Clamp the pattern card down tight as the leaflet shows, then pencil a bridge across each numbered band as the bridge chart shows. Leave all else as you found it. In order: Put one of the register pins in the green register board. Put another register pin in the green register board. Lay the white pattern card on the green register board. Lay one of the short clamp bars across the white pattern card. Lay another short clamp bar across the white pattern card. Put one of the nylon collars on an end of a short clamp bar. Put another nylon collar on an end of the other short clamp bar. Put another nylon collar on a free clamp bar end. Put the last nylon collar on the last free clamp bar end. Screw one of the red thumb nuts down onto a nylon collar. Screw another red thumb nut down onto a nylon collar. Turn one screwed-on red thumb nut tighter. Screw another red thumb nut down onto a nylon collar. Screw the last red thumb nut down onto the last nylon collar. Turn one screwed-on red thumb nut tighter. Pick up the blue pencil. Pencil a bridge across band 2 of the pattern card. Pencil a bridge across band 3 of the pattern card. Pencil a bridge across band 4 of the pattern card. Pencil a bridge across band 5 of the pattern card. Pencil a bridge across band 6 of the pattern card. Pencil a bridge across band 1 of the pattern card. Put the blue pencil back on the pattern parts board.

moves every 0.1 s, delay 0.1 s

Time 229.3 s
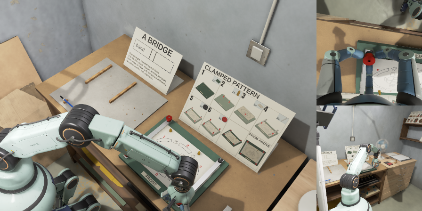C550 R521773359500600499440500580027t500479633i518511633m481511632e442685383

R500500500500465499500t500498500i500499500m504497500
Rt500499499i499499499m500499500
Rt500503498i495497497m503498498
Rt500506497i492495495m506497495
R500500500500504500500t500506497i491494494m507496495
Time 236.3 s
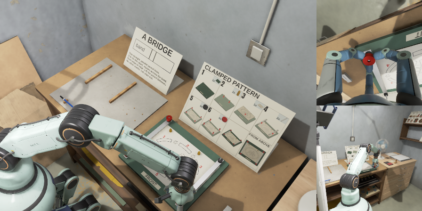C550 R522774359501600500530500595021t500480632i516510632m485509631e442685383

R500500500500560500500
R499499500500559500500
R499499500501560500500
R499500500501559500500
R499500500500559500500
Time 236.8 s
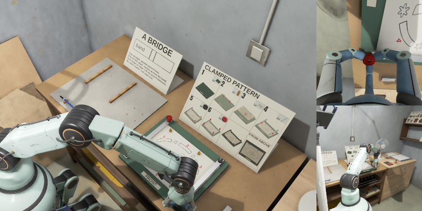C550 R522774359501600501599499515021t500481632i516510632m485509631e442685383

R499499500500560500500
R499499500500560500500
R499500500500560500500
R500500501500560500500
R500500501500560500500
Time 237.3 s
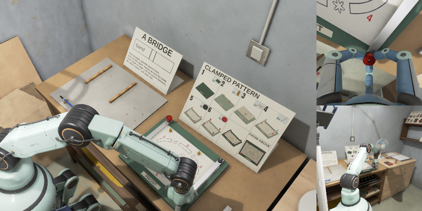C550 R521774358501600500557499418021t500481632i516510632m485509631e442685383

R500500501500560500500
R500500501500559500500
R500500501500560500500
R500500501500560500500i493494495m505494497
R500500501500560500500
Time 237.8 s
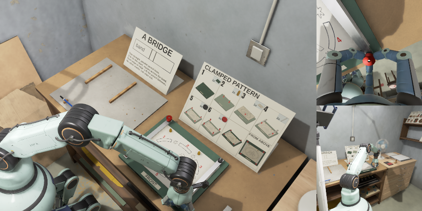C550 R521774359501600499450500413021t500481632i516510632m485509631e442684383

R501500501500560500500t500504498i494495496m504496498
R501500501500561500500t500501499i498498499m501499499
R501500501500551500500t500499500i501501500m499501500
R501500501500510500500t500497500i502502500m497501500
R500500500500465500500t500497500i502501500
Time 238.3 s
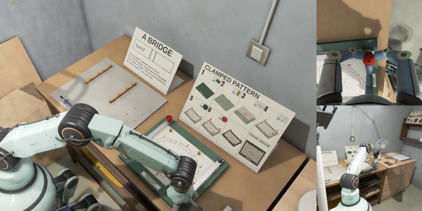C550 R521774359501600499400501493024t500480632i518511632m484511632e442685383

R500500500499445500500
R500500499499441500500m499501500
R500500499500439500500m499501500
R500500499500440500500i501500500
R500500500500441500500
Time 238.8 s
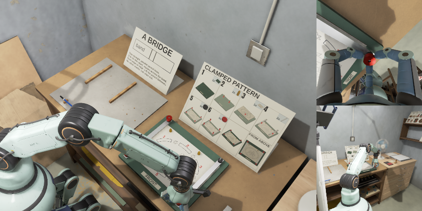C550 R521774359502600499454500411029t500477632i519511632m481511632e442684383

R500500500500440500500m499500500
R500500500500441500500m499500501
R500500499500441500500t500500501
R500500500500440500500
R500500500500440500500
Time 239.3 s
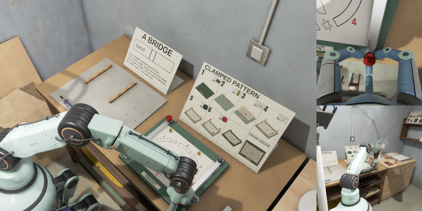C550 R521774359502600500560499420030t500477632i520511633m480511633e442684383

R500500500500440500500
R501500500500440500500
R501500500500441500500
R500500500500440500500
R500500500500440500500
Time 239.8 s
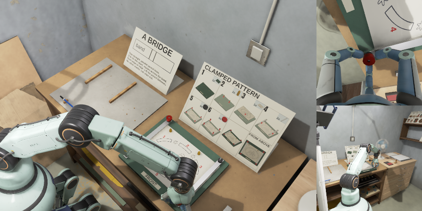C550 R522774359501600501598499519030t500477633i520511633m480511633e442685383

R500500500499440500500
R500500501499440499500
R500500501500441500500
R500500500500441500500
R500500500500440500500
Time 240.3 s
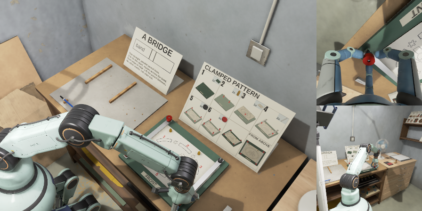C550 R521774359500600500525500597030t500477633i520511633m480511633e442685383

R500499501500440500500
R500500501500441500500t500505500i496498500m505498500
R500501500500441500500
R499500500500445499500t500505500i496498500m505497500
R499500500500465499500t500500499i500499499m501499499
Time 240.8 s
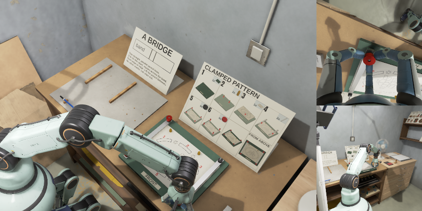C550 R521774359500600500425500566024t500480633i518511633m483510633e442685383

R500500500499487500500t500502497i497497497m503498497
Rt500505496i493495495m507496495
R500500500500500500500t500507496i491494494m509495494
R500499500i492494495
R500499500500504500500m508496495
